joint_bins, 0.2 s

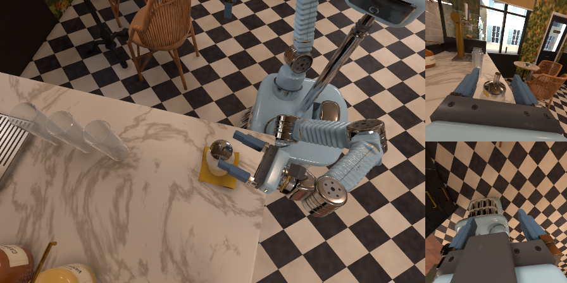R joints -21 8 2 75 -19 105 19, 424 -202 889, 0 0 -100, 0 -100 0, 94. L joints 2 -34 -35 84 -134 -65 -75, 277 511 1086, 97 -23 4, -23 -97 -7, 72. Torso joints 235. Camera 275 695 1581, 9 -36 -93, -97 -25 0

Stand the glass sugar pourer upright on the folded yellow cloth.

128 128 128 128 128 128 128 255 128 124 121 113 125 110 135 255 128
